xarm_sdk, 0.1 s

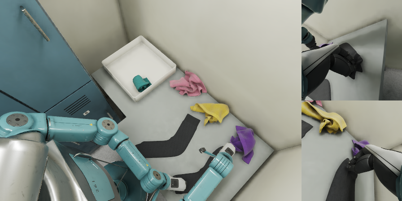R 632 -270 831, 0 1 -100, 100 -4 0, 0, tips 12 45 124, 21 44 123, 1 50 126. L 359 -233 814, 2 -2 -100, -74 67 -2, 0, tips 17 -43 121, 22 -57 124, 5 -56 123. Base. Camera 323 -181 1744, 23 37 -90, 76 -64 -7
right.set_servo_cartesian([632.2, -269.8, 831.2, -179.9, -0.4, 87.5])
right.set_gripper_position(0)
right.move_thumb(12.0, 44.9, 123.6)
right.move_index(21.1, 44.1, 123.5)
right.move_middle(1.5, 50.0, 125.7)
left.set_servo_cartesian([358.7, -232.7, 813.9, -178.6, -0.2, -132.0])
left.set_gripper_position(0)
left.move_thumb(16.9, -43.3, 120.9)
left.move_index(21.5, -56.8, 123.8)
left.move_middle(4.6, -56.2, 122.7)
base.move(0.0, 0.0, 0.0)

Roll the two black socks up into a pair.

right.set_servo_cartesian([632.6, -270.3, 830.9, -179.9, -0.4, 87.5])
right.move_thumb(18.3, 71.1, 110.5)
right.move_index(18.8, 29.1, 115.9)
right.move_middle(4.7, 38.9, 119.7)
left.set_servo_cartesian([360.2, -234.1, 810.8, -178.7, -0.1, -132.0])
left.move_thumb(17.9, -61.3, 112.9)
left.move_index(19.5, -41.7, 117.8)
left.move_middle(4.6, -52.2, 121.7)
base.move(0.0, 0.1, 0.0)
